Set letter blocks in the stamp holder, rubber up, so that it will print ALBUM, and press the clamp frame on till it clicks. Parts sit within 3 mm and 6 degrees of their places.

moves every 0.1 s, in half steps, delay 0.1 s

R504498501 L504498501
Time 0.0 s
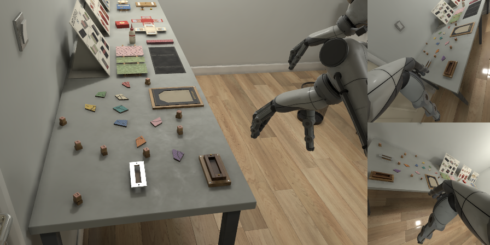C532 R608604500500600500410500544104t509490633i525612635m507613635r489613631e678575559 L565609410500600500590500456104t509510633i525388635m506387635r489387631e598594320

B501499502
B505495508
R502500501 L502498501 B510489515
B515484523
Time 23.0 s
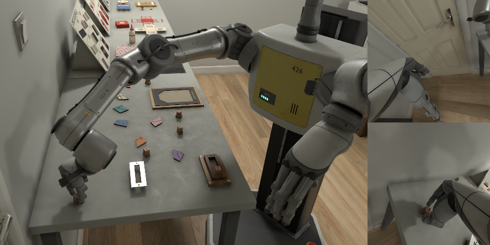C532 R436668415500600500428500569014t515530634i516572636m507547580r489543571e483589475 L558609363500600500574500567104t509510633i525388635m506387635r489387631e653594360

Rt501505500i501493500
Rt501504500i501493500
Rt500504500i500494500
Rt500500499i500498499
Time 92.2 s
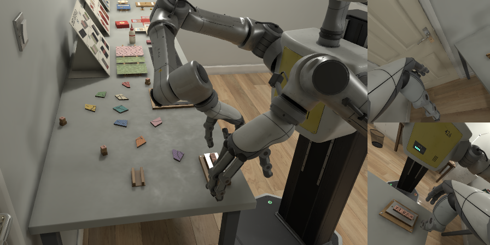C532 R535638442500600500598500519053t513516634i525585635m507585635r489544571e494568514 L535609373500600500590500543104t509510633i525388635m506387635r489387631e625595343

done
